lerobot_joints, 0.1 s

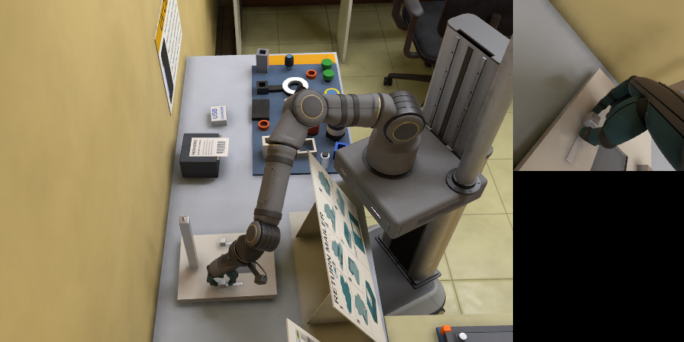R joints 22 69 54 85 74 -56 -84, 611 81 37, 0 -1 -100, 91 -41 0, 13, tips 13 21 104, 13 57 105, 6 36 60. Torso joints 573. Base. Camera 792 703 1225, -27 -59 -76, -89 45 -3
{"j1.pos": 22.2, "j2.pos": 69.0, "j3.pos": 54.2, "j4.pos": 84.7, "j5.pos": 74.2, "j6.pos": -55.9, "j7.pos": -83.6, "grip.pos": 17, "thumb_x.pos": 12.7, "thumb_y.pos": 20.7, "thumb_z.pos": 104.0, "index_x.pos": 12.9, "index_y.pos": 57.3, "index_z.pos": 104.9, "middle_x.pos": 5.6, "middle_y.pos": 36.2, "middle_z.pos": 60.4, "t1.pos": 573.2, "forward.pos": 0.0, "left.pos": 0.0, "turn_left.pos": 0.0}

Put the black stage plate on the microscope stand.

{"j1.pos": 22.3, "j2.pos": 68.6, "j3.pos": 54.4, "j4.pos": 84.9, "j5.pos": 74.6, "j6.pos": -56.1, "j7.pos": -83.9, "grip.pos": 16, "thumb_x.pos": 12.8, "thumb_y.pos": 20.2, "thumb_z.pos": 103.6, "index_x.pos": 12.7, "index_y.pos": 57.0, "index_z.pos": 104.9, "middle_x.pos": 5.6, "middle_y.pos": 36.5, "middle_z.pos": 60.9, "t1.pos": 573.2, "forward.pos": -0.1, "left.pos": 0.0, "turn_left.pos": 0.0}
